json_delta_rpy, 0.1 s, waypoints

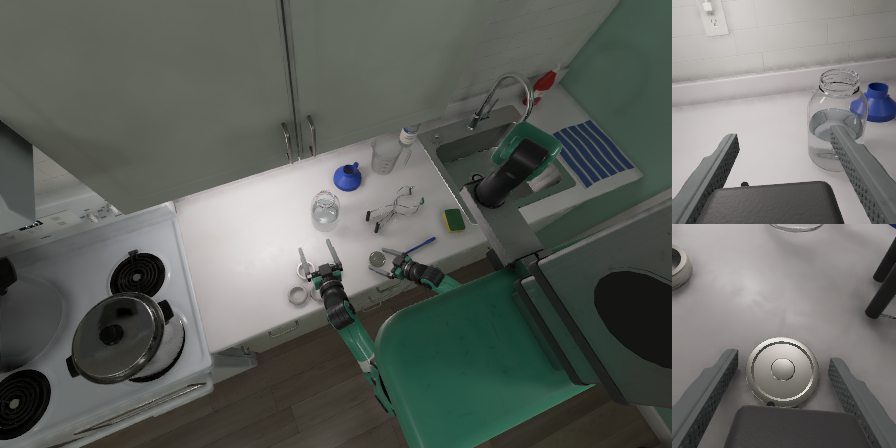R 338 3 14, 66 40 -64, 52 -86 0, 79. L 391 239 234, 95 -2 -31, -2 -100 -1, 80. Base. Camera 61 333 1181, 37 -18 -91, -36 -93 4

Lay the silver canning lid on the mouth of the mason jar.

{"right": {"position": {"x": 0.9, "y": -0.4, "z": -0.8}, "rotation": {"roll": -0.2, "pitch": 0.2, "yaw": -0.1}, "grip": 0.96}, "left": {"position": {"x": -0.6, "y": 0.2, "z": -0.1}}, "base": {"forward": -0.2, "left": 0.1, "turn_left": 0.0}}
